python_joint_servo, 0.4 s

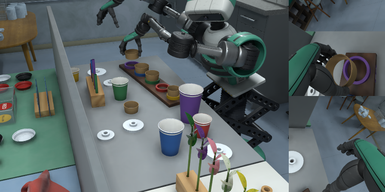R joints 142 59 -93 96 -108 106 -107, 580 -347 1033, -1 0 -100, 70 -71 0, 96, tips 15 -12 123, 21 106 124, 4 106 125, -13 107 122, -28 104 102. L joints 121 -10 -86 80 72 -70 52, 474 -265 886, 0 1 -100, -74 67 1, 74, tips 15 -1 124, 21 -91 125, 4 -90 125, -12 -85 122, -27 -87 109. Torso joints 102. Base. Camera 922 1284 1495, -28 -83 -48, -95 32 0
right.servo_j([2.481, 1.029, -1.623, 1.674, -1.886, 1.852, -1.872])
right.gripper.move(0.096)
right.move_thumb(0.015, -0.012, 0.123)
right.move_index(0.021, 0.106, 0.124)
right.move_middle(0.004, 0.106, 0.125)
right.move_ring(-0.013, 0.107, 0.122)
right.move_little(-0.028, 0.104, 0.102)
left.servo_j([2.113, -0.174, -1.509, 1.396, 1.262, -1.223, 0.916])
left.gripper.move(0.074)
left.move_thumb(0.015, -0.001, 0.124)
left.move_index(0.021, -0.091, 0.125)
left.move_middle(0.004, -0.090, 0.125)
left.move_ring(-0.012, -0.085, 0.122)
left.move_little(-0.027, -0.087, 0.109)
torso.move(0.102)
base.move(0.000, 0.000, 0.000)

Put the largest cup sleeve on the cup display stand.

right.servo_j([2.481, 1.030, -1.623, 1.675, -1.885, 1.852, -1.872])
left.servo_j([2.059, -0.238, -1.550, 1.347, 1.211, -1.166, 0.907])
left.gripper.move(0.072)
left.move_thumb(0.015, -0.003, 0.124)
left.move_index(0.021, -0.090, 0.125)
left.move_middle(0.003, -0.090, 0.125)
left.move_little(-0.028, -0.087, 0.109)
